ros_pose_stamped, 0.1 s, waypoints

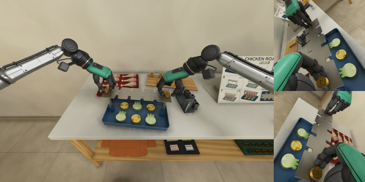R 487 -146 182, 0 0 -100, 28 96 0, 34, tips 15 22 124, 24 71 125, 6 71 125, -10 40 66, -22 40 59. L 517 153 183, 1 -1 -100, -3 100 -1, 18, tips 16 -29 125, 26 -62 126, 6 -63 125, -10 -43 56, -22 -42 51. Base. Head 0 34. Camera 137 0 498, 76 0 -65, 0 -100 0
right_pose: {position: {x: 0.4869, y: -0.1458, z: 0.1817}, orientation: {x: -0.139, y: -0.990, z: -0.001, w: 0.002}}
right_gripper: {position: 0.0338}
right_thumb: {thumb_x: 0.0145, thumb_y: 0.0221, thumb_z: 0.1244}
right_index: {index_x: 0.0238, index_y: 0.0708, index_z: 0.1252}
right_middle: {middle_x: 0.0063, middle_y: 0.0710, middle_z: 0.1249}
right_ring: {ring_x: -0.0096, ring_y: 0.0402, ring_z: 0.0661}
right_little: {little_x: -0.0217, little_y: 0.0396, little_z: 0.0590}
left_pose: {position: {x: 0.5169, y: 0.1526, z: 0.1834}, orientation: {x: -0.013, y: 1.000, z: -0.007, w: 0.004}}
left_gripper: {position: 0.0184}
left_thumb: {thumb_x: 0.0165, thumb_y: -0.0291, thumb_z: 0.1245}
left_index: {index_x: 0.0256, index_y: -0.0619, index_z: 0.1265}
left_middle: {middle_x: 0.0055, middle_y: -0.0630, middle_z: 0.1254}
left_ring: {ring_x: -0.0098, ring_y: -0.0429, ring_z: 0.0558}
left_little: {little_x: -0.0217, little_y: -0.0415, little_z: 0.0511}
base: {forward: 0.0000, left: 0.0000, turn_left: 0.000}
head: {pan: 0.002, tilt: 0.601}

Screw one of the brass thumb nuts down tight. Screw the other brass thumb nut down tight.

right_pose: {position: {x: 0.4877, y: -0.1459, z: 0.1814}, orientation: {x: -0.139, y: -0.990, z: -0.001, w: 0.002}}
right_gripper: {position: 0.0330}
right_thumb: {thumb_x: 0.0146, thumb_y: 0.0220, thumb_z: 0.1244}
right_index: {index_x: 0.0238, index_y: 0.0709, index_z: 0.1251}
right_middle: {middle_x: 0.0063, middle_y: 0.0706, middle_z: 0.1248}
right_ring: {ring_x: -0.0096, ring_y: 0.0402, ring_z: 0.0655}
right_little: {little_x: -0.0216, little_y: 0.0396, little_z: 0.0591}
left_pose: {position: {x: 0.5161, y: 0.1517, z: 0.1832}, orientation: {x: -0.151, y: 0.988, z: -0.006, w: 0.003}}
left_gripper: {position: 0.0241}
left_thumb: {thumb_x: 0.0167, thumb_y: -0.0257, thumb_z: 0.1240}
left_index: {index_x: 0.0258, index_y: -0.0654, index_z: 0.1260}
left_middle: {middle_x: 0.0052, middle_y: -0.0662, middle_z: 0.1250}
left_ring: {ring_x: -0.0099, ring_y: -0.0424, ring_z: 0.0560}
left_little: {little_x: -0.0208, little_y: -0.0403, little_z: 0.0524}
base: {forward: -0.0002, left: 0.0004, turn_left: 0.000}
head: {pan: -0.001, tilt: 0.601}
